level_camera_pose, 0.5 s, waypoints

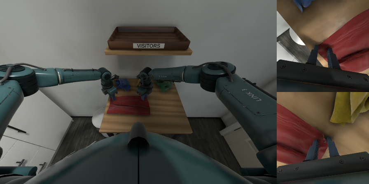R 44 523 418, 0 100 0, 71 0 70, 26. L -186 523 415, 2 100 0, 71 -1 -71, 26. Base. Head 0 48. Camera 537, 0 74 67, 100 0 0
R511631355500600500571500570026 L453631354502600500571499429026 B500500500 E500500

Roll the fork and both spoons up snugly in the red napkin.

R511632355500600500571500570022 L453631354502600500571499429022 E501500
